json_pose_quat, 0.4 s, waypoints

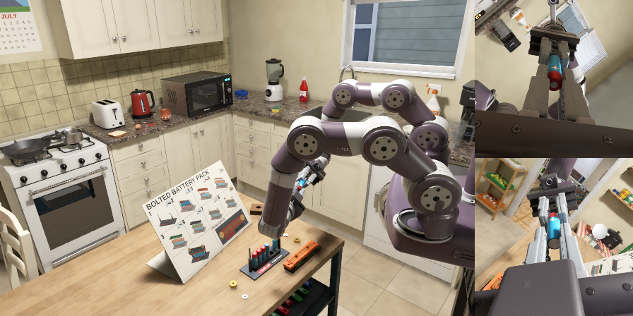R 418 -4 291, 1 100 0, 70 -1 72, 17. L 419 50 291, 0 -100 0, 69 0 72, 17. Base. Camera 120 986 831, 44 -80 -40, -88 -46 -5
{"right": {"position": [0.418, -0.004, 0.291], "rotation": [0.263, -0.267, -0.654, -0.657], "gripper": 0.017}, "left": {"position": [0.419, 0.050, 0.291], "rotation": [0.656, 0.656, 0.265, -0.264], "gripper": 0.017}, "base": [0.000, 0.000, 0.000]}

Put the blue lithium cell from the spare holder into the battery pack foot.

{"right": {"position": [0.417, -0.005, 0.290], "gripper": 0.012}, "left": {"position": [0.418, 0.050, 0.291], "rotation": [0.656, 0.656, 0.264, -0.265], "gripper": 0.036}}
